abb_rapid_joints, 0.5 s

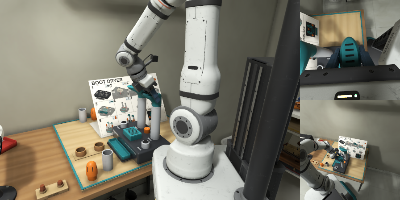R joints 46 -3 139 -39 59 -51, 160 -277 271, -48 -28 -83, -50 86 0, 46. Torso joints 528. Base. Camera 228 565 574, -6 -94 -35, -100 5 3
MoveAbsJ [46.0,-2.8,139.5,-38.9,59.4,-51.1], vmax, fine, tool0;
g_MoveTo 46.5;
Set_torso [528.1];
Set_base [0.0,0.0,0.0];

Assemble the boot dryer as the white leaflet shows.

MoveAbsJ [45.9,-2.3,139.7,-39.2,59.0,-50.4], vmax, fine, tool0;
g_MoveTo 62.5;
